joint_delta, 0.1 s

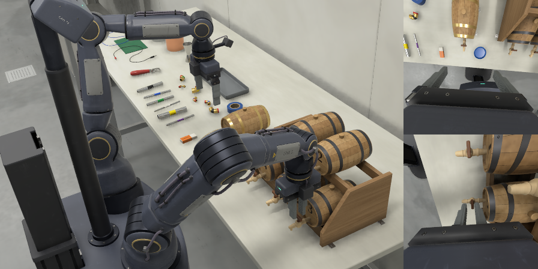R joints 31 26 37 102 -40 64 -67, 445 -265 947, 0 0 -100, 100 2 0, 18. L joints -21 12 -1 90 -19 86 23, 412 170 1118, 0 0 -100, 0 -100 0, 110. Torso joints 496. Camera -144 -1084 1887, 32 77 -56, 89 -44 -9

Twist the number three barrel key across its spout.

R517429523521551530473540
